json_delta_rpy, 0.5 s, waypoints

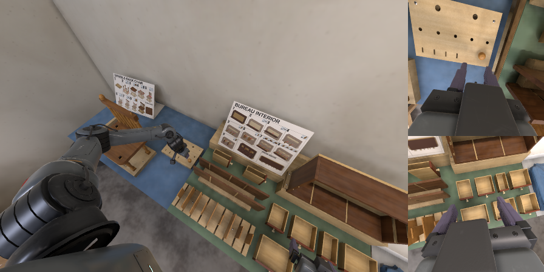R 410 -248 386, 60 -3 -80, 19 -97 18, 94. L 395 433 148, 16 4 -99, 26 -97 1, 42. Base. Head 46 57. Camera 209 50 996, 38 39 -84, 72 -69 0

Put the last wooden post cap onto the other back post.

{"right": {"position": {"x": 0.0, "y": 0.3, "z": -0.1}, "rotation": {"roll": 0.1, "pitch": 0.0, "yaw": 0.0}}, "left": {"position": {"x": 16.5, "y": -20.5, "z": -52.7}, "rotation": {"roll": 0.3, "pitch": -0.4, "yaw": 0.0}}, "head": {"pan": 0.1, "tilt": 0.0}}
